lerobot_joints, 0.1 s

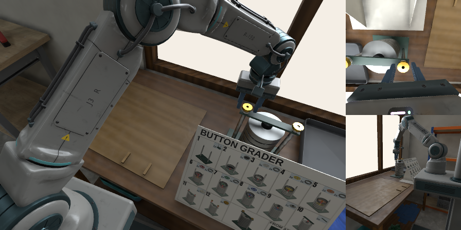R joints 18 48 -29 77 24 61 129, 564 -348 248, 0 0 -100, -2 100 0, 43. Torso joints 589. Base. Camera 59 -265 753, 59 21 -78, 35 -94 2
{"j1.pos": 17.8, "j2.pos": 47.8, "j3.pos": -28.6, "j4.pos": 76.9, "j5.pos": 23.7, "j6.pos": 61.1, "j7.pos": 129.2, "grip.pos": 39, "t1.pos": 588.9, "forward.pos": 0.0, "left.pos": 0.0, "turn_left.pos": 0.0}

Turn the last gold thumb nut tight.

{"j1.pos": 21.3, "j2.pos": 46.5, "j3.pos": -22.4, "j4.pos": 77.0, "j5.pos": 18.5, "j6.pos": 59.9, "j7.pos": 104.4, "grip.pos": 39, "t1.pos": 588.8, "forward.pos": 0.0, "left.pos": 0.0, "turn_left.pos": 0.0}
